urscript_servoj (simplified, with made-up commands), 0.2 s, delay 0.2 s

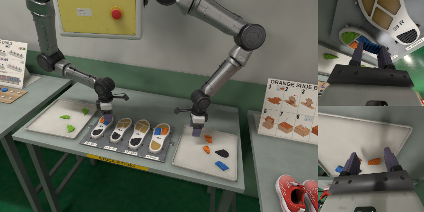R joints -9 71 -93 107 -19 -37 15, -42 -412 69, 0 1 -100, 100 2 0, 64. L joints 20 17 -118 109 10 -84 39, 17 30 81, 0 0 -100, -98 -22 0, 40. Torso joints 629. Base. Camera -895 -210 767, 83 -2 -55, 1 -100 5
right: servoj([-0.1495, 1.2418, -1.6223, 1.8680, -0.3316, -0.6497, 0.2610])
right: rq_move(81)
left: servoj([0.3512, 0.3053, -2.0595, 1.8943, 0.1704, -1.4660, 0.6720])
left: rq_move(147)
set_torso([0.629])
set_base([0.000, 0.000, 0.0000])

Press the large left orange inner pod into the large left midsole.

right: servoj([-0.2213, 1.2824, -1.5238, 1.6825, -0.4427, -0.4262, 0.5657])
left: servoj([0.3378, 0.1647, -2.0451, 1.7677, 0.2253, -1.4714, 0.6071])
left: rq_move(176)
set_base([0.000, 0.000, -0.0002])
